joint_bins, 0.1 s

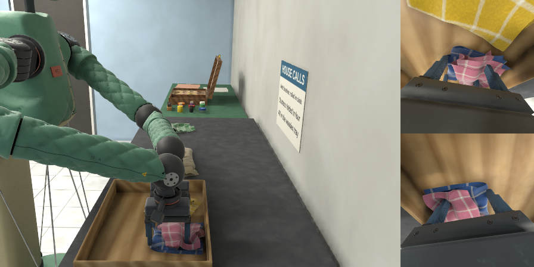R joints 76 81 -98 101 89 -67 -73, 642 -624 877, 0 10 -99, -100 -3 0, 86. L joints 58 -20 -77 64 55 -74 -10, 639 -541 879, 2 -38 -93, 100 3 1, 86. Torso joints 755. Base. Camera 720 -1458 1431, 0 96 -29, 100 1 2

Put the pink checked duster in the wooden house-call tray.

128 128 128 128 128 127 128 200 128 128 128 128 128 128 128 199 128 128 128 128
